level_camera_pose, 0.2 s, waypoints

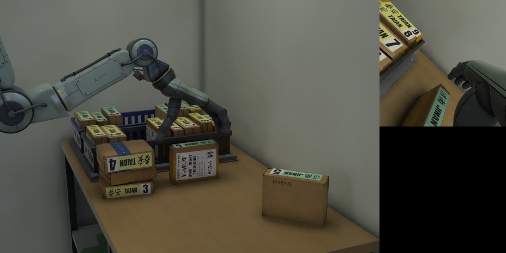R 1 400 1306, 7 99 -16, 94 -1 35, 115, tips 20 -32 137, 27 144 137, 5 144 137, -16 145 134. Base. Camera 521, 0 27 96, 100 1 0
R500600576507599484594499535115t500500500i500500500m500500500r500500500 B500500500

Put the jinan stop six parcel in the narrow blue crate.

R501602576507598484594499535115t500500499
